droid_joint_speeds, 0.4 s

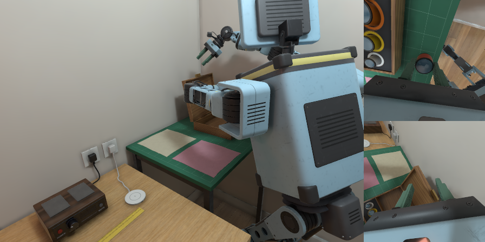R joints 136 1 -86 42 -61 65 -64, 653 85 1281, 32 67 -67, 86 9 50, 56. L joints 110 7 -96 114 -95 86 44, 327 -38 925, 1 0 -100, -89 -45 0, 43. Torso joints 442. Base. Camera -519 671 1411, 87 -32 -37, -37 -93 -6

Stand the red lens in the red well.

[0.00, 0.00, 0.00, 0.00, 0.00, 0.00, 0.00, 0.49, 0.12, -0.07, 0.17, -0.45, 0.19, 0.12, -0.39, 0.70, -0.001, 0.000, 0.000, 0.000]
